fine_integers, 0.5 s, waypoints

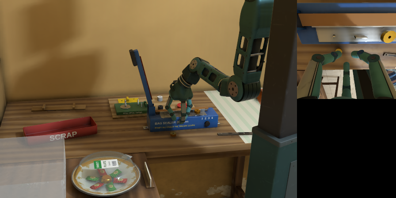R 422 25 76, 0 -1 -100, -78 -63 1, 30, tips 0 -24 153, 20 12 152, -20 12 152. Base. Camera -856 953 834, 79 -48 -39, -51 -86 1
42150,2464,7649,28280,-13459,-7,3012,0,-2383,15267,1997,1153,15218,-2008,1159,15220,0,0,0

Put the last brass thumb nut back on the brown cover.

41614,5639,5718,28336,-13498,19,3084,0,-2392,15266,2098,1153,15218,-2044,1122,15216,14,0,-5
